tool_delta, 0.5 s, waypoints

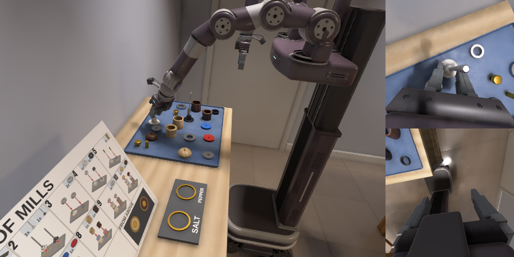R 286 367 1286, 0 100 -1, 16 0 99, 94. L -132 534 981, -36 87 34, 68 0 73, 30. Base. Camera 1431, 4 52 85, 100 -8 0

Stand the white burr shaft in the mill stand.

R500500500 L500500501500500500470 B500500500
